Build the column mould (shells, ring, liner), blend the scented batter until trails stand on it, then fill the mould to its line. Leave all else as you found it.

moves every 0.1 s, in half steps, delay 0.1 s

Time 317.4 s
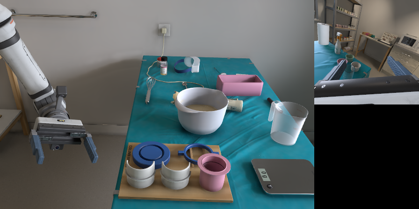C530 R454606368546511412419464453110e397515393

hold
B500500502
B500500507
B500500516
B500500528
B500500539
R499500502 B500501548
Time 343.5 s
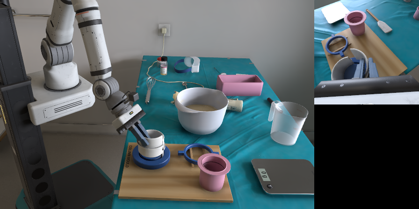C530 R495648439561570463448500414010e435523491

hold
R500500500
hold
hold
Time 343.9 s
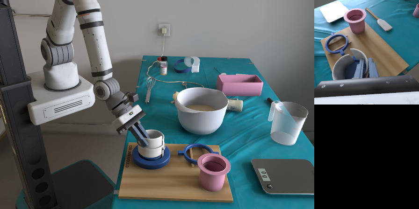C530 R495650440561570463448500415010e435523490

R501506503
R502514505
R503520508
R503522508
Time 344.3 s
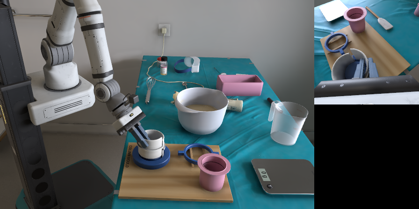C530 R495652441561570463448500415010e437524489

R501522507
R501520503
R502514501
R502510501
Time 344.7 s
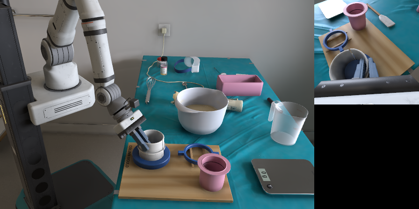C530 R496656442561570463448500415010e439527487

hold
hold
R500508500500500500517
hold
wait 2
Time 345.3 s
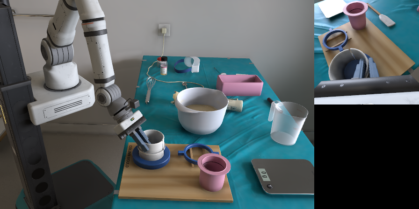C530 R496657442560571463448500415021e440528487

hold
hold
R500498500
hold
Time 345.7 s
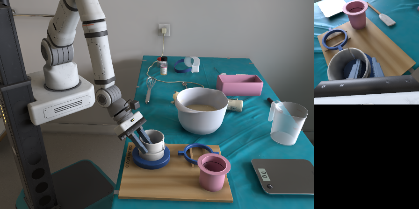C530 R496657442561570463448500415027e440528487

hold
hold
R499488502
R496472505501500498500
R492446507502496496500
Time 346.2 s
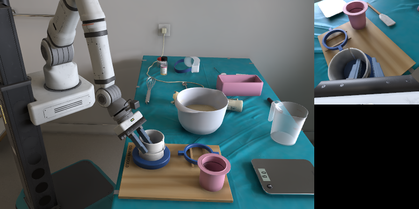C530 R496655442561570463448500415027e438526488

R498432510506492496504
R529446518511480500500
R562472523515470507500
R576494525517466512503
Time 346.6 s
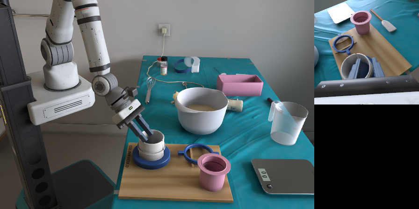C530 R499644445564571473456505410031e433520494

R576504525515466515500
R574510525511466518503
R574524525506468525500
R568538524502470529500
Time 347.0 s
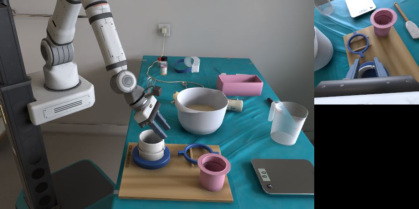C530 R515645450559580495478510403037e441525493

R560544518497474531500
R548546511492478532500
R534540507492486527503
R520528505494492519500
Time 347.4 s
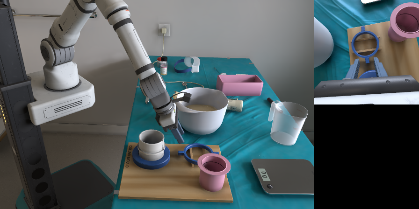C530 R527654453541591501494504400040e454534493

R510516502496496509500
hold
hold
R498500499500500500500
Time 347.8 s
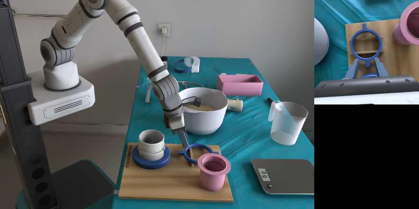C530 R530657454535594500497501400040e456536493

hold
R500500500
R499502502501500503500
R497504501501500507500
R496512500501498513496
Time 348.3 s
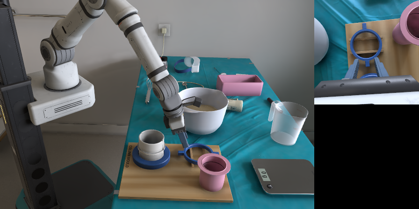C530 R529657454534594500497501400040e456536493

R491520500500498520500
R487526501501498527492
R485528500500500533500
R486534498499500532500
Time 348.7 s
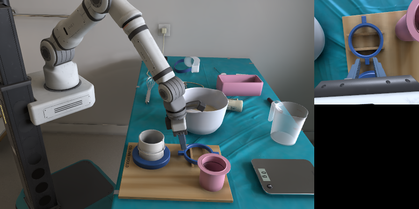C530 R527662454519598501498502400032e461542492

R488542497498500530500
R492542499500500520500
R497534501500500509500
R499520502499500502497
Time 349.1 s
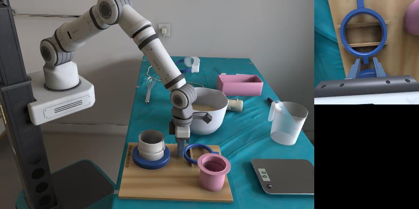C530 R525670454501600501498501400032e467550491

R500508500500500500497
hold
hold
R500500500500500500471
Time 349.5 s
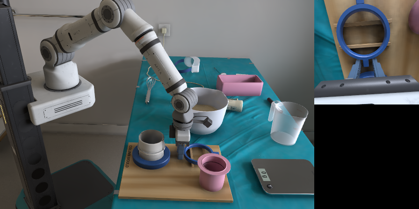C530 R525672454500600501498501400029e467550491

hold
hold
hold
hold
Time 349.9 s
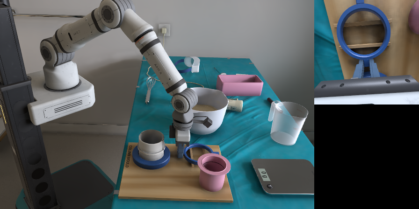C530 R525672454500600501498501400013e467550491

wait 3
R500488500
R497474501
R493452501
R487434501
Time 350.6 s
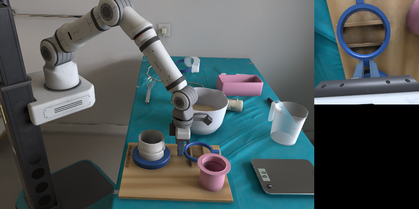C530 R525667454500600501498501400013e465547492

R478418499
R465412500
R445422500
R426440499
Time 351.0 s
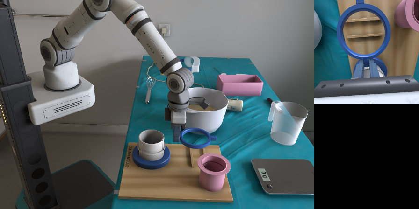C530 R517650454501600500498500400013e456534496

R411464497
R404480499
R402494500500502500500
R402500500
